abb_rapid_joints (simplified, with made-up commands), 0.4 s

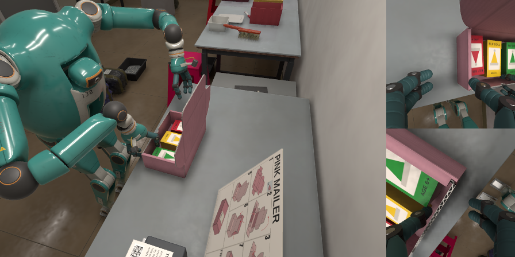R joints 55 56 -51 122 -118 78 41, 409 -126 34, 18 25 -95, -84 -46 -28, 60, tips 0 -39 145, 12 38 146, -12 38 147. L joints 68 58 -48 112 -104 78 -32, 483 124 131, 22 -31 -93, -13 -95 29, 60, tips 0 39 145, 12 -38 147, -12 -38 147. Torso joints 467. Base. Camera 762 -645 726, -22 68 -70, 96 27 -3
T_ROB_R: MoveAbsJ [54.5,55.7,-51.5,122.3,-118.2,78.1,41.4], v10, fine, tool0;
T_ROB_R: g_MoveTo 59.9;
T_ROB_R: Set_thumb [0.0,-39.3,145.4];
T_ROB_R: Set_index [11.5,37.9,146.4];
T_ROB_R: Set_middle [-11.5,37.7,146.6];
T_ROB_L: MoveAbsJ [67.9,58.1,-47.8,112.4,-103.5,78.1,-31.6], v10, fine, tool0;
T_ROB_L: g_MoveTo 59.8;
T_ROB_L: Set_thumb [0.0,39.1,145.4];
T_ROB_L: Set_index [11.5,-37.8,146.6];
T_ROB_L: Set_middle [-11.5,-37.7,146.7];
Set_torso [466.9];
Set_base [0.0,0.0,0.0];

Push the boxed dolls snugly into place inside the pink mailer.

T_ROB_R: MoveAbsJ [54.8,56.2,-50.7,120.9,-114.0,78.2,39.3], v20, fine, tool0;
T_ROB_R: g_MoveTo 60.0;
T_ROB_R: Set_thumb [0.0,-39.8,145.7];
T_ROB_R: Set_index [11.5,38.4,146.2];
T_ROB_R: Set_middle [-11.5,37.9,146.7];
T_ROB_L: g_MoveTo 53.1;
T_ROB_L: Set_thumb [0.0,34.1,145.4];
T_ROB_L: Set_index [11.5,-32.8,146.6];
T_ROB_L: Set_middle [-11.5,-32.7,146.7];
Set_base [0.1,0.0,0.0];
